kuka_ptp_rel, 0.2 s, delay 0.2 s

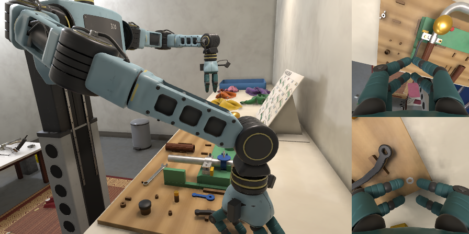R joints 70 31 -101 44 -90 64 -134, 570 -324 6, -2 -3 -100, 86 -51 0, 20, tips 19 -18 109, 19 18 109, -19 18 109, -19 -18 109. L joints 78 84 -84 114 -93 85 -45, 404 367 205, 0 0 -100, 25 -97 0, 0, tips 19 10 130, 19 -6 127, -19 -7 128, -19 9 128. Torso joints 749. Base. Camera 564 -675 364, -30 92 -26, 95 30 -6

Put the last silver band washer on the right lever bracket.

R: GRIP(10.5)
R: SET_thumb({thumb_x 0.0, thumb_y 5.6, thumb_z -0.2})
R: SET_index({index_x 0.0, index_y -5.9, index_z 0.0})
R: SET_middle({middle_x 0.0, middle_y -5.7, middle_z 0.0})
R: SET_ring({ring_x 0.0, ring_y 5.6, ring_z 0.1})
L: GRIP(2.4)
L: SET_thumb({thumb_x 0.0, thumb_y 10.0, thumb_z 4.9})
L: SET_index({index_x 0.0, index_y -13.7, index_z 7.6})
L: SET_middle({middle_x 0.0, middle_y -14.1, middle_z 7.5})
L: SET_ring({ring_x 0.0, ring_y 14.6, ring_z 7.5})
